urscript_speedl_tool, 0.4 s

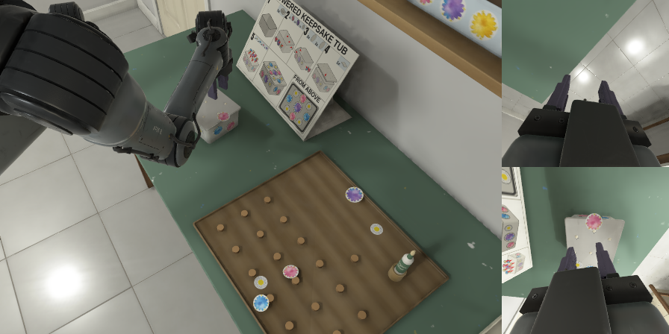R -105 768 842, -1 100 1, -56 1 -83, 39. L -471 768 882, 0 100 1, -43 1 -90, 56. Base. Camera 923, -1 81 59, 100 1 0

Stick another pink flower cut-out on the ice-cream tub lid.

speedl(in_tool([0.071, 0.057, 0.041, -0.01, 0.03, 0.89]), a=5) # right
rq_move(125) # right
speedl(in_tool([0.000, 0.000, 0.000, 0.00, 0.00, 0.00]), a=5) # left
rq_move(104) # left
set_base([0.000, 0.000, 0.000])
